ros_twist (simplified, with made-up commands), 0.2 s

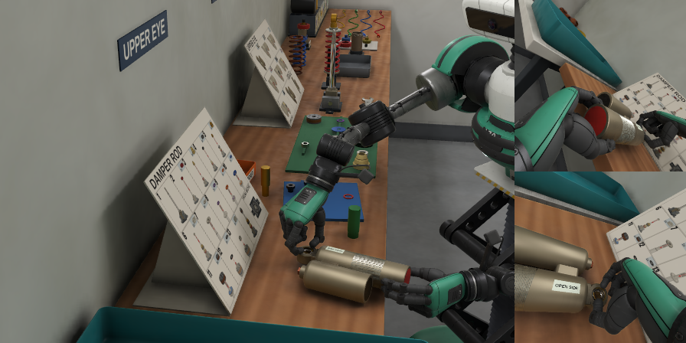R 650 97 36, -2 5 -100, 93 37 0, 10, tips 17 28 107, 18 64 108, 6 44 70, -10 41 62, -21 40 56. L 523 235 25, 70 -72 -4, -72 -70 0, 49, tips 16 -12 125, 24 -76 125, 8 -75 125, -10 -43 56, -22 -42 51. Base. Camera 1161 1252 767, -30 -87 -40, -94 33 0

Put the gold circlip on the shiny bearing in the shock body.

right_twist: {linear: {x: 0.000, y: 0.000, z: 0.000}, angular: {x: 0.00, y: 0.00, z: 0.00}}
right_gripper: {position: 0.013}
right_thumb: {thumb_x: 0.005, thumb_y: -0.010, thumb_z: 0.000}
right_index: {index_x: 0.000, index_y: 0.015, index_z: 0.000}
right_middle: {middle_x: 0.000, middle_y: 0.000, middle_z: 0.000}
right_ring: {ring_x: 0.000, ring_y: 0.000, ring_z: 0.000}
right_little: {little_x: 0.000, little_y: 0.000, little_z: 0.000}
left_twist: {linear: {x: 0.000, y: 0.000, z: 0.000}, angular: {x: 0.00, y: 0.00, z: 0.00}}
left_gripper: {position: 0.034}
left_thumb: {thumb_x: 0.000, thumb_y: 0.000, thumb_z: 0.000}
left_index: {index_x: 0.000, index_y: 0.000, index_z: 0.000}
left_middle: {middle_x: 0.000, middle_y: 0.000, middle_z: 0.000}
left_ring: {ring_x: 0.000, ring_y: 0.000, ring_z: 0.000}
left_little: {little_x: 0.000, little_y: 0.000, little_z: 0.000}
cmd_vel: {linear: {x: 0.000, y: 0.000}, angular: {z: 0.00}}
